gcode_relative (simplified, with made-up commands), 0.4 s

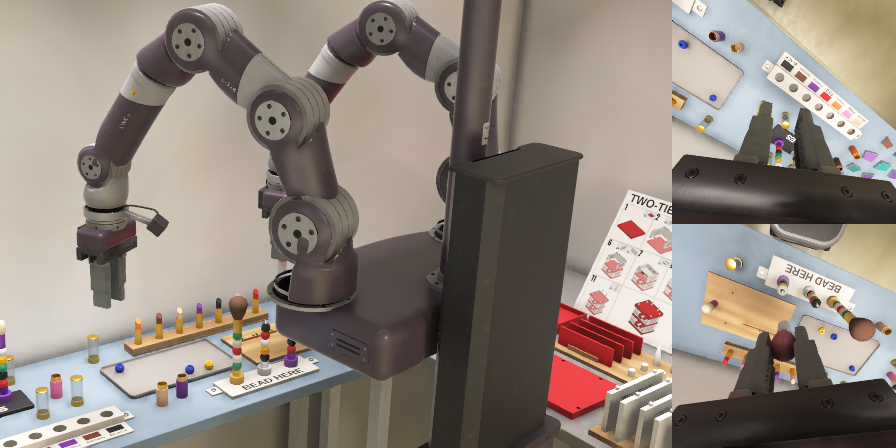R 379 -58 238, 0 0 -100, -41 91 0, 25. L 395 311 242, -1 0 -100, -34 94 0, 26. Base. Camera -883 1168 902, 64 -69 -33, -72 -69 5

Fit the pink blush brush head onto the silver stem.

T1 G91 G1 X-8.0 Y40.0 Z-4.3 A-0.1 B-0.2 C17.0 S18.8
